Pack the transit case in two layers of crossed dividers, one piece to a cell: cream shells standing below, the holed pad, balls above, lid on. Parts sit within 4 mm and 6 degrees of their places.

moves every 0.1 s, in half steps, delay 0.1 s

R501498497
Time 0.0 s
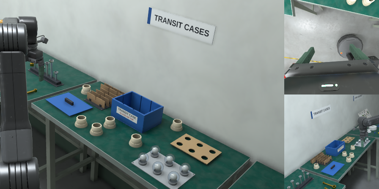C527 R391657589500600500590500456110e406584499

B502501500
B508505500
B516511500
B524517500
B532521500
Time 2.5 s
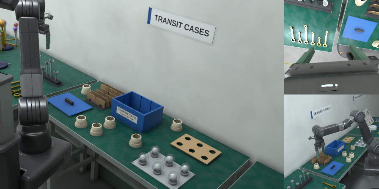C527 R371657693500600500590500456110e386584603

hold
hold
hold
hold
E490504
E466515
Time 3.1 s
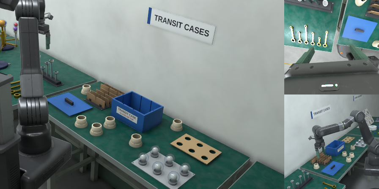C527 R371657693500600500590500456110e386584603

E437527
E418535
E421533
E445523
hold
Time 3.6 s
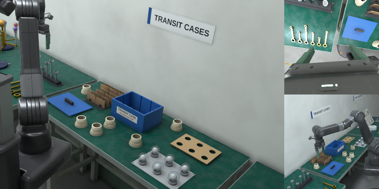C527 R371657693500600500590500456110e386584603

hold
hold
hold
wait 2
R527510501500492500500
R556524504500482500460
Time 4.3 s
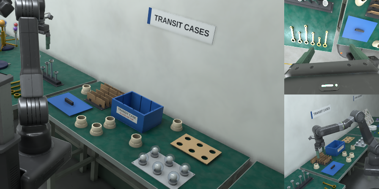C527 R371657693500600500590500456110e386584603

R581534509500474500460
R591538509500470500460
R595542510500470500500
R598544510500468500500
R598542510501468498460
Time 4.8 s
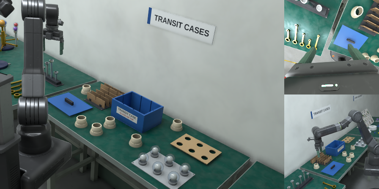C527 R391666696500600499597500478089e393585606

R598542510501468498460
R598540510500468500460
R598542510500468500460
R596542511503468500460
R598542510501468498478
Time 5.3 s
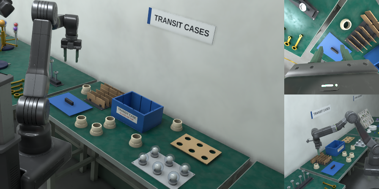C527 R417678700500600499600500508043e403589613

R598542510501468498500
R596542511500468500500
R596542511500468500500
R598542510501468498500
R596542509501468498500
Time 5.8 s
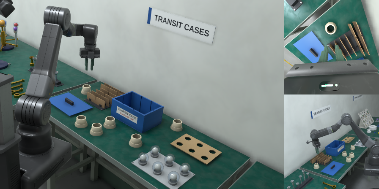C527 R443690703499600500593501537021e415596622

R595542510500468500500
R596544511500468500500
R596542511501470498500
R591540509501470498500
R581536509501472498500
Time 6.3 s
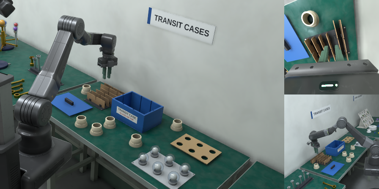C527 R470702706500600500578500562021e429608631

R565528506500478500500
R545518505500486500500
R522508502501492498500
R506502499
hold
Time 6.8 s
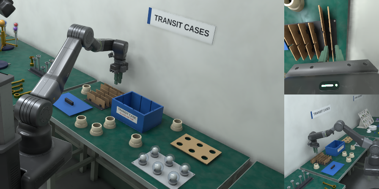C527 R485709708500600500566500575021e437617636

hold
hold
hold
R498496496
hold
hold
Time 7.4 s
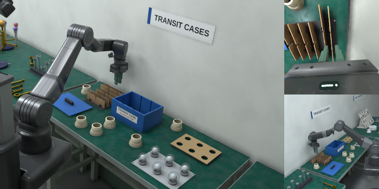C527 R485708708500600500566500575021e437617635

hold
R497520500
R496540499
R496550499
R497546500
R497538500
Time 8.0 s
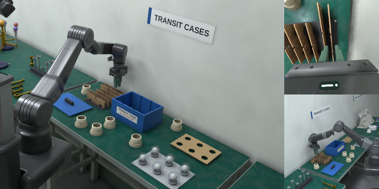C527 R484715708500600500566500575021e438619637

R498528499
R500512497
hold
hold
R498498499500502500480
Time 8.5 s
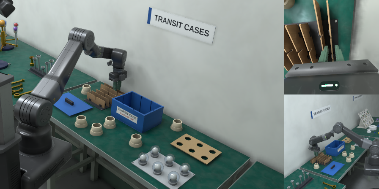C527 R484722708500600500566500575021e438622639

hold
hold
hold
R500494500
R498476499
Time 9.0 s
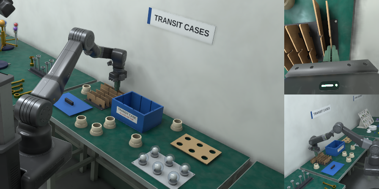C527 R484722708500600500567500575002e438622639

R500454497
R500428497
R502414494
R508406481
R517410463
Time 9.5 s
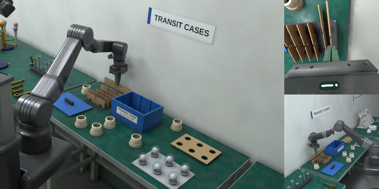C527 R484708708500600500566500575002e437616635

R527422442498500499500
R534438427
R541456415
R543472409498500499500
R544484404497500497500
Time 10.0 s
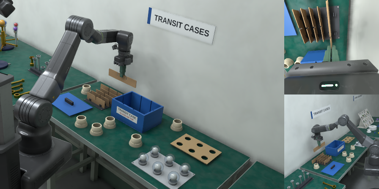C527 R492690692501600500566500575002e438602622

R544490404
R544496404
R544502404498500499500
R544506404
R543508406497498497500
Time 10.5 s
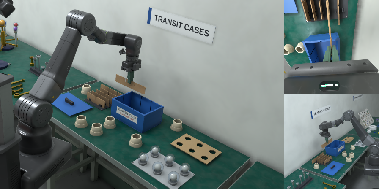C527 R504688667502600498566500575002e442593608

R541512412
R536512421
R528510437
R518508455
R508504478
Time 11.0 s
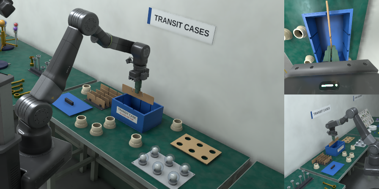C527 R515691646503600497566500575002e446590599

R501500493
hold
hold
hold
R497506500
R497514500
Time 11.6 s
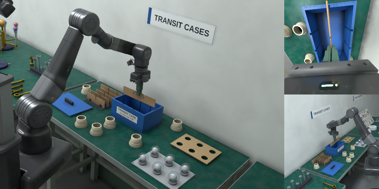C527 R516692643503600497566500575002e447590598

R497518500500500497500
R497516500
R496512502
R495508503
R494506501500500503500
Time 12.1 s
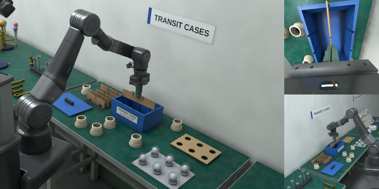C527 R516696643504600497566500575002e448591599

R496508499503500505500
R500514497506500505500
R500522497505500504500
R500536497
R498552499
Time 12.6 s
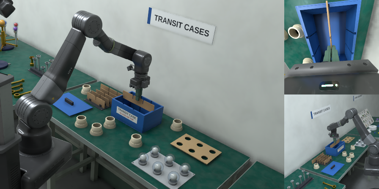C527 R516701643500600500566500575002e450592600

R498560499
R498560499
R498558499
R498552499
R498538499
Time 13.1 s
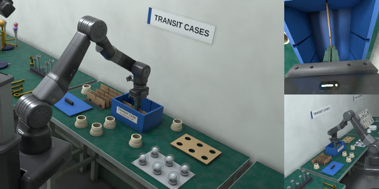C527 R516717643500600500566500575002e455598605

R497526497
R497512500
R497502500
hold
hold
R498498499500500500512
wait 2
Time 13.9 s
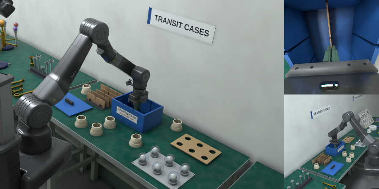C527 R516722643500600500566500575002e457601607

hold
hold
hold
R498484499
R498458499
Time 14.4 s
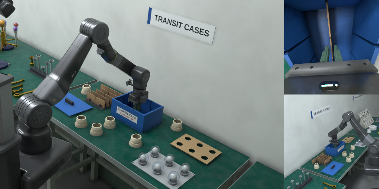C527 R516722643500600500566500575014e457601607

R498430499
R497408500
R484408507497500495500
R464422519489500488500
R441448535484502482506
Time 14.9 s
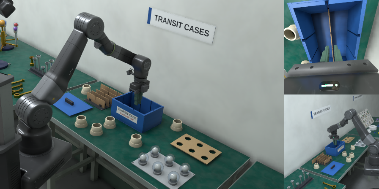C527 R515704644502600499566500575014e450593601

R425476545482502480500
R415496547481500479500
R414508549481500479500
R414512549482500478500
R416516550481500479500
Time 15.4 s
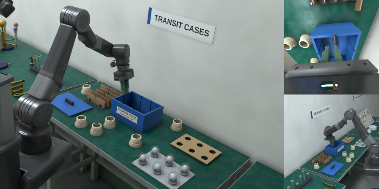C527 R496698655519597483566500575014e434590608

R416518550481500479500
R417518548481500479500
R417520548481500479500
R417520548481500479500
R418522550482500478500
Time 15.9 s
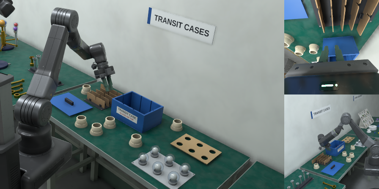C527 R474703669538586466566500575020e420597622

R418522547482500478500
R421524547482500480500
R426522543484500482500
R438518535486500486500
R453514526489500488500
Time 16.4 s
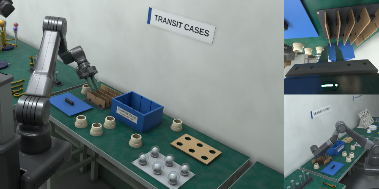C527 R452709682553570453566500575020e406612639

R473508514494500492500
R489502504
R498498499
hold
hold
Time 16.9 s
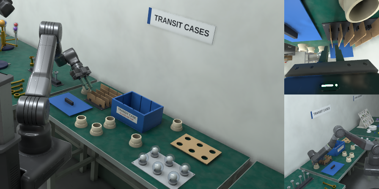C527 R445711686558564449566500575020e400619643

hold
hold
R504498498
hold
R503500497
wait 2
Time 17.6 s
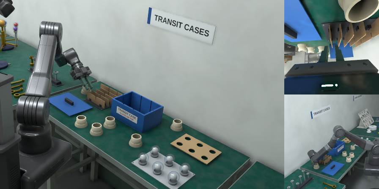C527 R445711686557564449566500575020e401619643

R509502489
R517510483
R514526486
R505540494
R501540498
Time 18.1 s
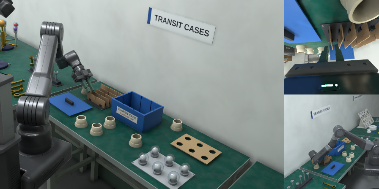C527 R448715684557564449566500575020e402619644

R501530498500500500480
R500514497
R500504497
hold
R501496498503500503500
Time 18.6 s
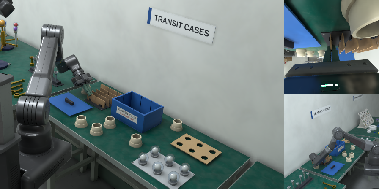C527 R448721684558564449566500575002e402623646

R501482498510500510500
R503466497519500521500
R504452495529500531500
R506446492534500538500
R512448489536500542500
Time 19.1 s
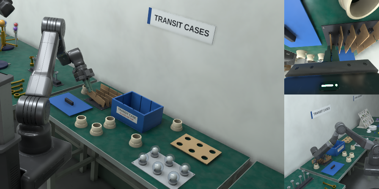C527 R448713684545580461566500575002e405612639

R514452486536500542500
R517456483536500542500
R522458479538500542500
R526464475537500543500
R527470473536500542500
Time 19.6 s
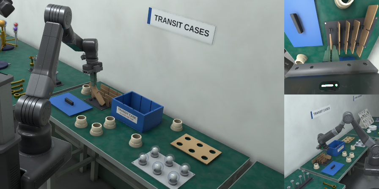C527 R453702680509599492566500575002e415592617

R530478473536500542500
R531482471536500542500
R532490470537500543500
R532496470537500540500
R531502471533500535500
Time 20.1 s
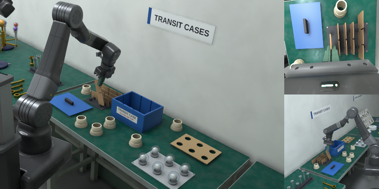C527 R461697672471592525566500575002e429585602

R526506475529500531500
R518508481521500525500
R511506486513500516534
R503502493
R500500497502500501500
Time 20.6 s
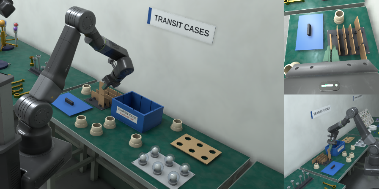C527 R467699667452577542566500575002e442588599

hold
hold
hold
hold
hold
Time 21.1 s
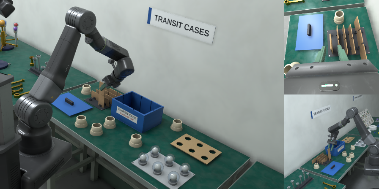C527 R467699667452577542566500575036e443589599

R497498497500500497500
R496500499490500487500
R496502499479500475500
R493504502468498466500
R493504502462500458500
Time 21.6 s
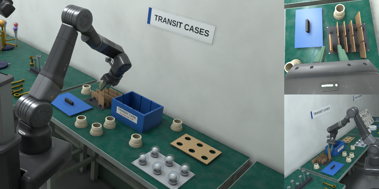C527 R467700667462586534566500575036e439587599

R495504503458500453500
R495504503458500450500
R495504503458500450500
R493504505458500450500
R495504503456500449500
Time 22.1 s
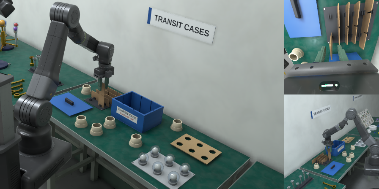C527 R465701668503600497566501575036e425587606

R496504502456500449500
R496504502458500450500
R496504502458500450500
R496504502457500452500
R496504502457500452500
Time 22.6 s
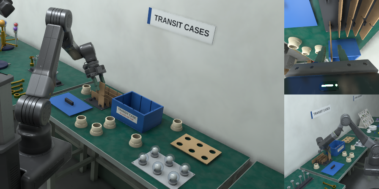C527 R464702670545580460566500575036e415597623

R497506500457500452500
R497506500458500453500
R497504500463500457500
R497504500468500464500
R498502499476500473500
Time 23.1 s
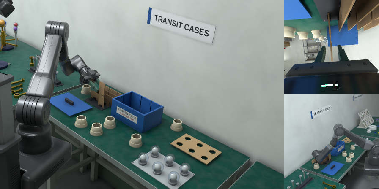C527 R463704671570535438566499575036e408617642

R500502497484500482500
R500500497
R500500497497500497500
hold
hold
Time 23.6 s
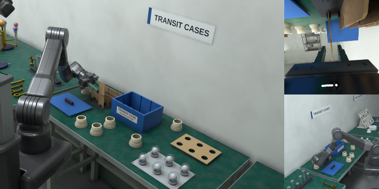C527 R462704671573520435566500575036e407626648

R501498498502500501464
hold
hold
hold
hold
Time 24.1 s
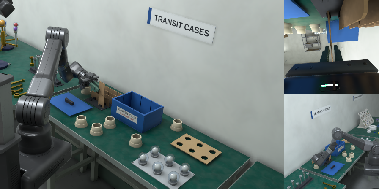C527 R463704671573521435566500575005e407626648

hold
R500496497
R500478497502500501500
R500460497503500505500
R501448498511500514500
R503444497520502519500
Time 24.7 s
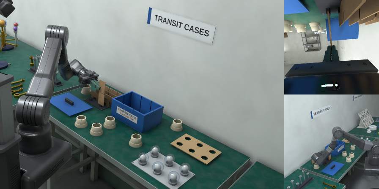C527 R462700671573523436566500575002e407622646

R509444489530512517500
R518448481537526512500
R531458474541534507500
R539468468542538503500
R545476464543540501500
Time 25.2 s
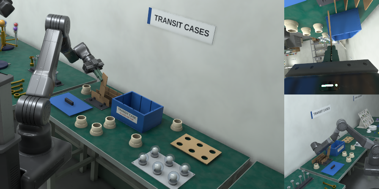C527 R466687668559550436578489562002e412606633

R546480465544540503500
R549482465544540503500
R549484465544540503500
R549488465544540503500
R551490466544540503500
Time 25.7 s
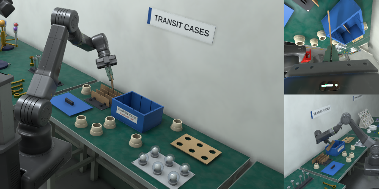C527 R479682659534576444594473521002e423595619

R551492466544540503500
R552496468544538503500
R552500468542538503500
R554504469542540503500
R552512470544540503500
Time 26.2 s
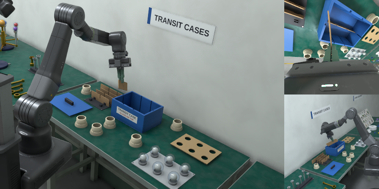C527 R493681650515594470594477475002e431587603

R548520472544538503500
R539530480540536502500
R527534489533532501500
R513530493526522500500
R504522498517514501500
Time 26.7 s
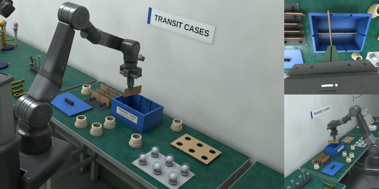C527 R505688645508600503579495439002e437583593

R498510499507508501500
hold
hold
hold
hold
hold
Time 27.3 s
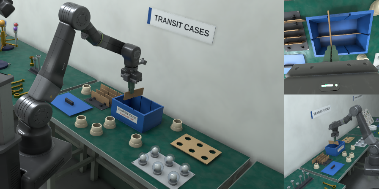C527 R506691645508599509575500434002e438583592

R496500499
R494500501
hold
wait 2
R498508499501500498500
R498518499
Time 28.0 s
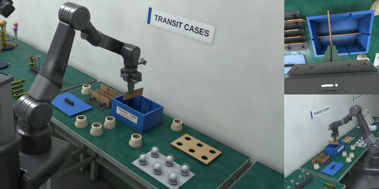C527 R505691645508599510575500434002e438583592

R498520499
R498514499
R500510500
R502506501
R502508501504500498500
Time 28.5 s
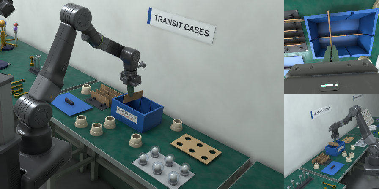C527 R505696645509599510575500434002e439584594

R498510499507500495500
R497516497508500494500
R497524497507500495500
R497536497
R497546497501500498500
